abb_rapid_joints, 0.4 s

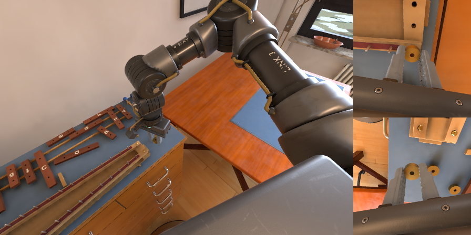R joints 104 10 -113 112 -66 5 -121, 448 -81 1019, 1 0 -100, 74 67 1, 22. L joints 114 77 -122 134 -80 -2 155, 329 449 1020, 1 0 -100, -16 99 0, 22. Torso joints 830. Base. Camera 121 -31 1522, 60 -25 -76, -39 -92 0
T_ROB_R: MoveAbsJ [104.3,9.9,-113.2,112.2,-65.7,5.1,-121.5], vmax, fine, tool0;
T_ROB_R: g_MoveTo 22.3;
T_ROB_L: MoveAbsJ [114.2,77.4,-121.7,134.5,-80.4,-2.2,154.5], vmax, fine, tool0;
T_ROB_L: g_MoveTo 22.1;
Set_torso [829.8];
Set_base [0.0,0.0,0.0];

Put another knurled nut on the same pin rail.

T_ROB_R: MoveAbsJ [106.2,-0.3,-114.9,99.4,-62.8,11.9,-151.3], vmax, fine, tool0;
T_ROB_R: g_MoveTo 0.0;
T_ROB_L: MoveAbsJ [114.3,77.3,-121.6,134.9,-80.5,-2.1,155.0], vmax, fine, tool0;
T_ROB_L: g_MoveTo 0.0;
